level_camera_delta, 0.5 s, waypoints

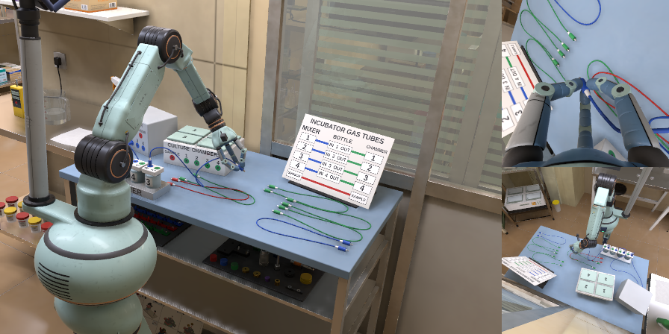R -5 769 1673, 51 80 -31, -77 59 26, 8, tips 0 -13 145, 9 5 145, -10 6 145. Base. Camera 897, 2 42 91, 100 -5 0

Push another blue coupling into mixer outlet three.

R436476598488465496501t500516491i474488481m525489483 B500500500
